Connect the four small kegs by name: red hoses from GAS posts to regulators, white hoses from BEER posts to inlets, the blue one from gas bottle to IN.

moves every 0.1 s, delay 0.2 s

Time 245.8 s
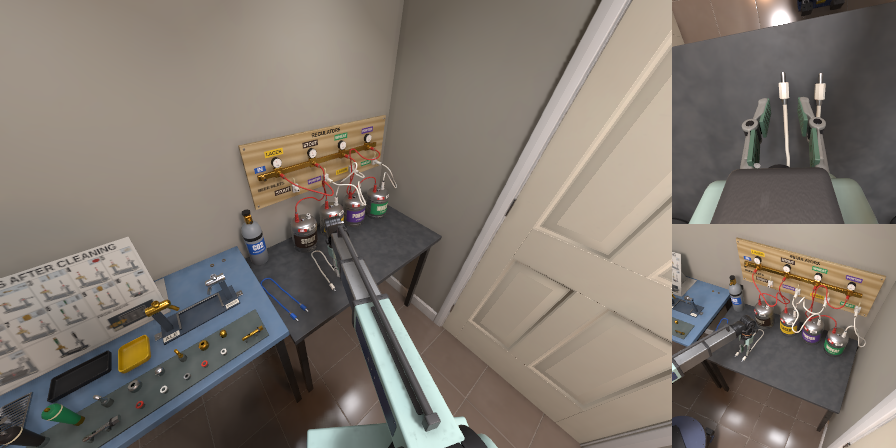C538 R508703418517594470414500449036e504647411 E496538

R504520494
R504516495
R503511497
R502508498
hold
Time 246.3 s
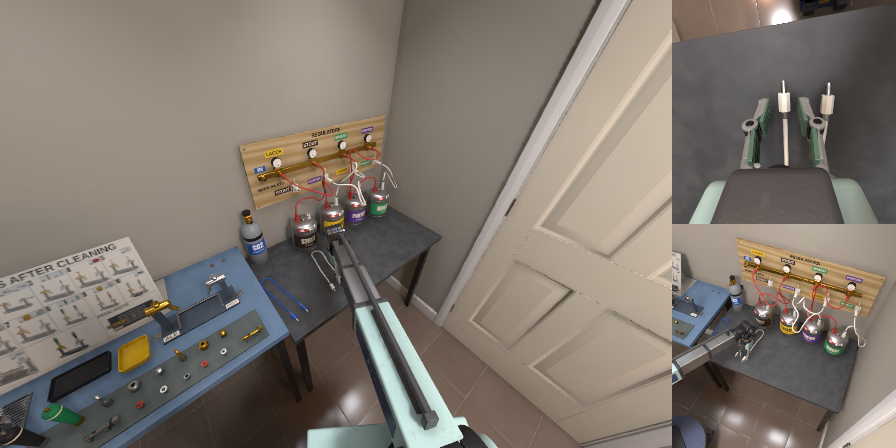C538 R509711415518594470415500448036e505654408 E496538

hold
hold
R500500500501500500464
hold
hold
hold
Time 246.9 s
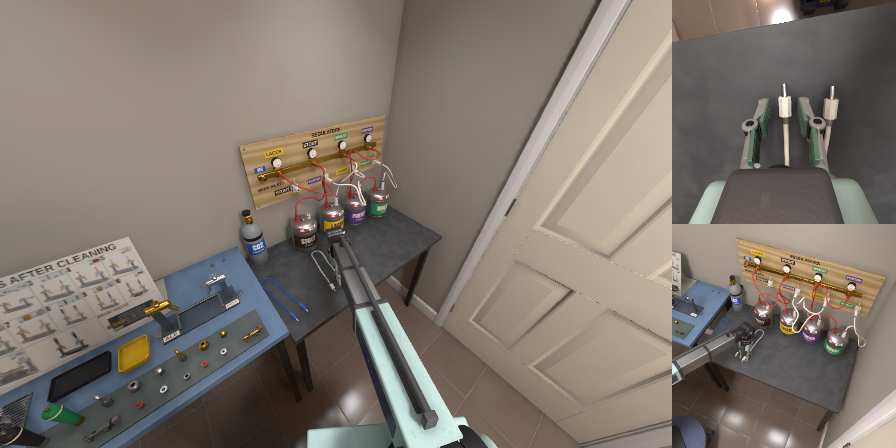C538 R510713415518594471415500448036e506656407 E496538

hold
hold
R500498500
R499496500
R499491500
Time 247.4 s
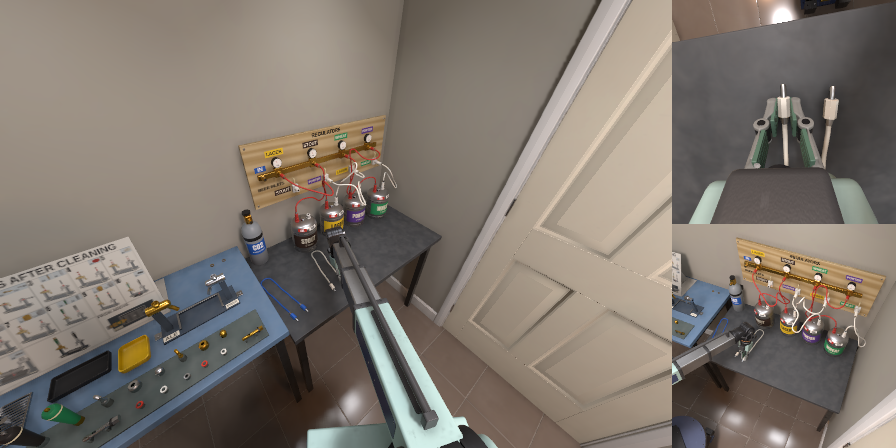C538 R510713415518594471415500448015e506656407 E496538

R499486501
R499481502
R499479502
R499481502
R499486501
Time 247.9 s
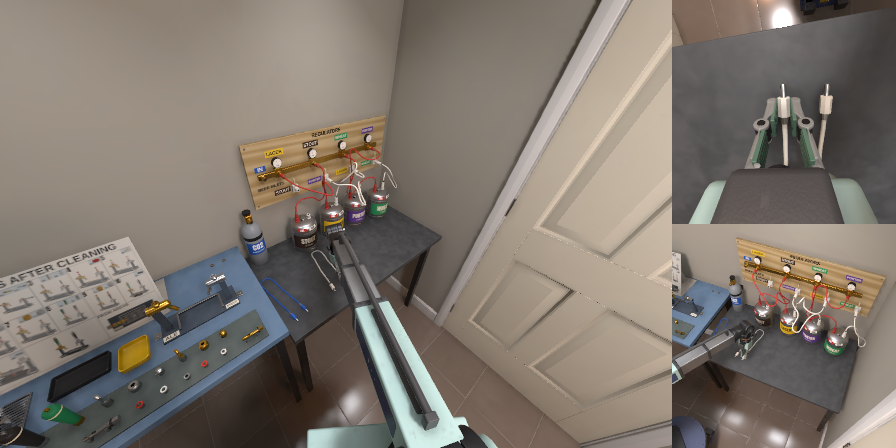C538 R510708415518594471415500448015e505652407 E496538

R500491500
hold
hold
hold
R499497501500496500500
